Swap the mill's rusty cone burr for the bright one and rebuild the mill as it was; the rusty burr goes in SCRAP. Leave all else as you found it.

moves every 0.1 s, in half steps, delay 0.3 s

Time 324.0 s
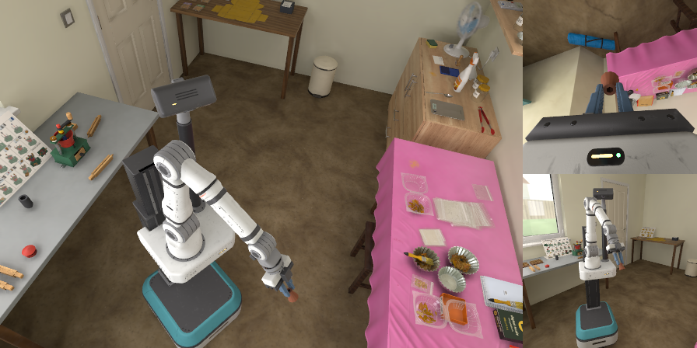C550 R550782351548583471552500586021e451688413

B560505535
B559505534
B559506535
B559506536
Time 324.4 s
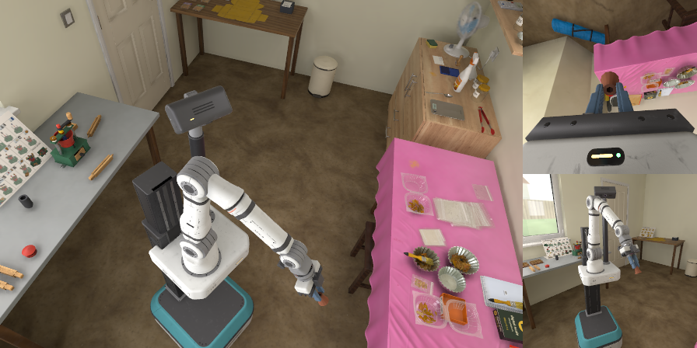C550 R577782349551583477541500591021e470688397

B559507535
B558507536
B557507535
B556508535
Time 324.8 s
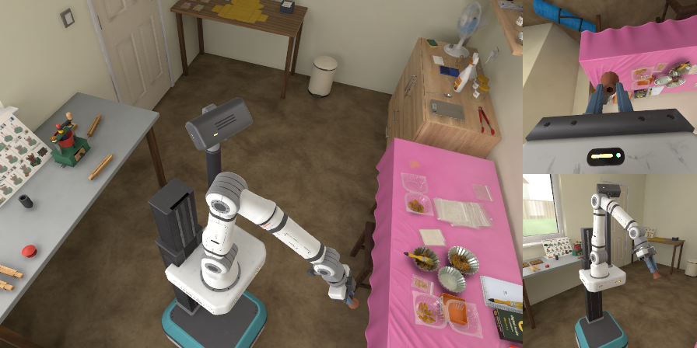C550 R603782347553583483530500595021e492688384

B554508534
B553508533
B551509531
B549509529
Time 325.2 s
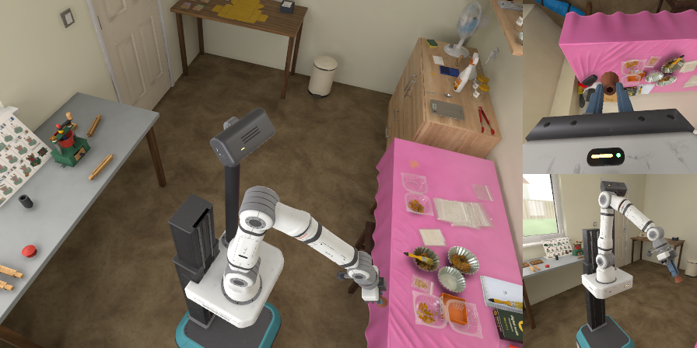C550 R628782349554583489520500598021e514688373

R500498500 B547509528
B545510526
B543510523
B541510522
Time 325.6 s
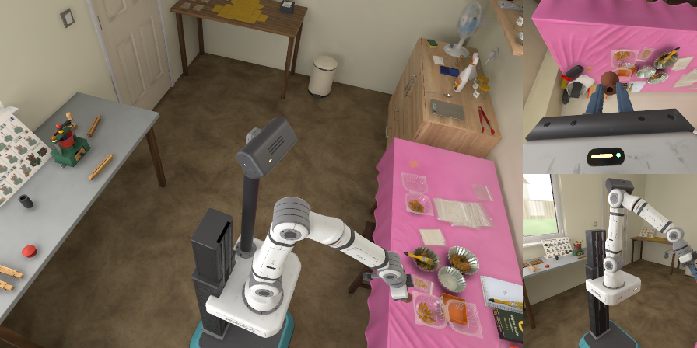C550 R651782354555583495509500600021e535688365

B539510519
B537511517
R499500498 B534511515
B532511513
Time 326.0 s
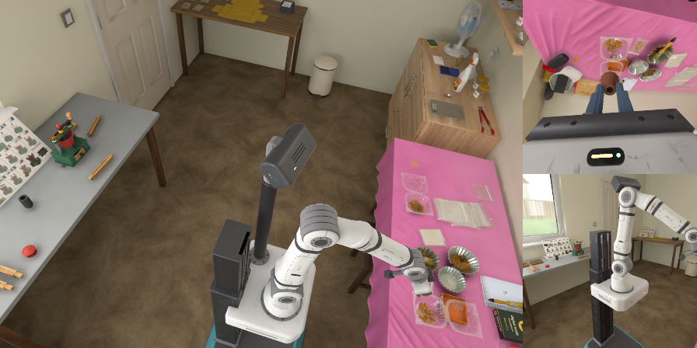C550 R670782360556583500500500600021e554688361

B529511511
B526511508
B523512506
B520512503
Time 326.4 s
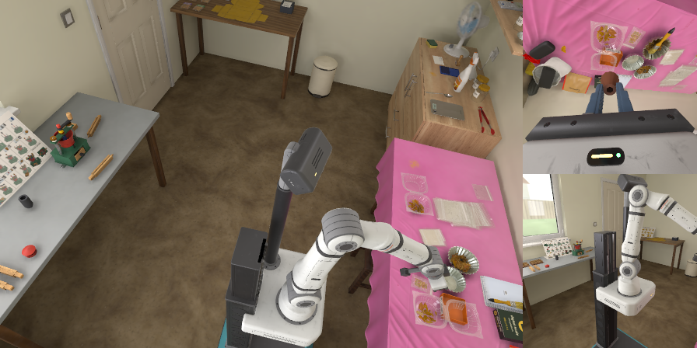C550 R684782365555583504493500600021e569688358

B517512500
B514512498
B511512496
B507512496
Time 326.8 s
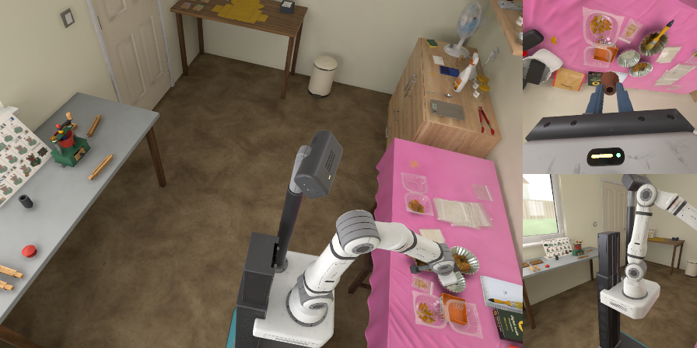C550 R693782369555583506489500599021e579688357

B504512496
hold
hold
R516508498499500506500 B500500500
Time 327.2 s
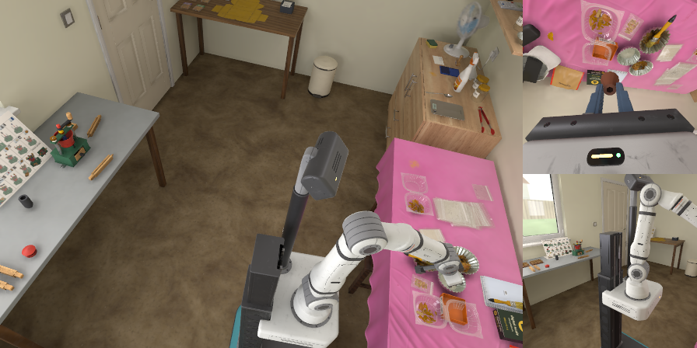C550 R696782369555583507488500599021e583688357

R534520495498502511500
R563538491498502521500
R583550488497504527500
R592560487498504531500
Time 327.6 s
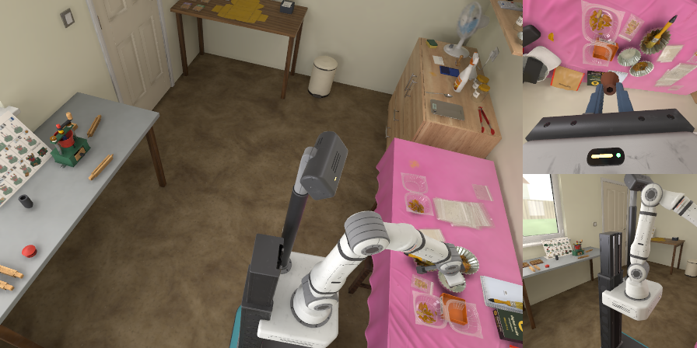C550 R698783369553585506488500599021e585688357

R589566486497504530500
R586570486497502530500
R583574488499502528500
R579580489499504526500
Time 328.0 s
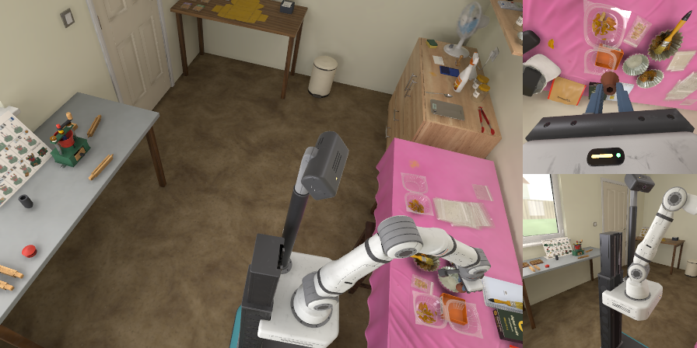C550 R715794367534594503491500600021e609694358

R572586489498504524500
R563592491497502520500
R554598492499502516500
R541600495500502513500
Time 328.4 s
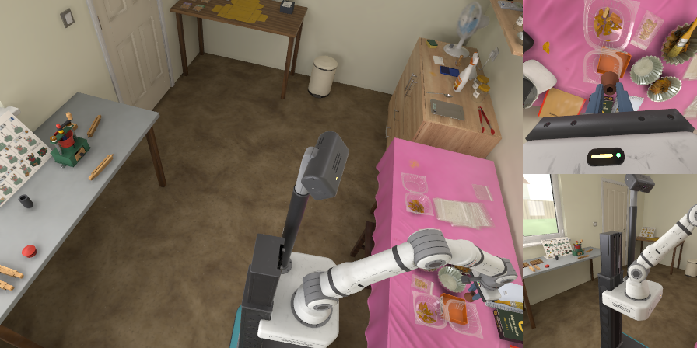C550 R733811364514599501493500600021e638710359

R529598496500502510500
R516582498
R507558500
R500526500500500500500
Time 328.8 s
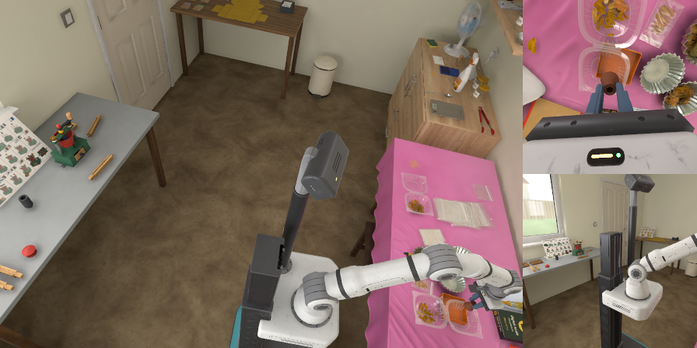C550 R743832363502600500495500600021e657731359

hold
R500498500
hold
hold
